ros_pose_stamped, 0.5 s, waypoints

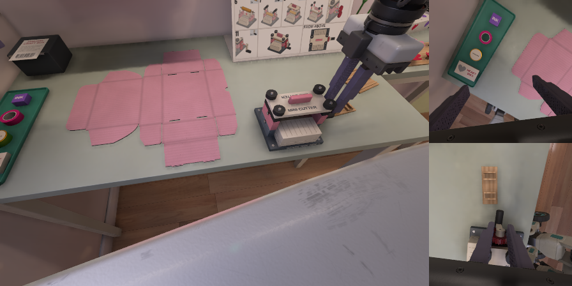R 344 -403 73, -5 2 -100, -98 19 6, 26. L 550 300 218, 0 0 -100, 50 -87 0, 128. Base. Head -19 57. Camera 136 -23 390, 51 -18 -84, -33 -94 0
right_pose: {position: {x: 0.3441, y: -0.4030, z: 0.0733}, orientation: {x: 0.638, y: -0.770, z: -0.023, w: 0.016}}
right_gripper: {position: 0.0256}
left_pose: {position: {x: 0.5498, y: 0.3001, z: 0.2181}, orientation: {x: 0.966, y: 0.258, z: 0.000, w: 0.000}}
left_gripper: {position: 0.1280}
base: {forward: 0.0000, left: 0.0000, turn_left: 0.000}
head: {pan: -0.340, tilt: 0.995}

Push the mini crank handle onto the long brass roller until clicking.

right_pose: {position: {x: 0.3425, y: -0.4159, z: 0.1179}, orientation: {x: 0.638, y: -0.770, z: -0.023, w: 0.016}}
right_gripper: {position: 0.0656}
left_pose: {position: {x: 0.5498, y: 0.3000, z: 0.2180}, orientation: {x: 0.966, y: 0.258, z: 0.000, w: 0.000}}
base: {forward: 0.0000, left: -0.0001, turn_left: 0.000}
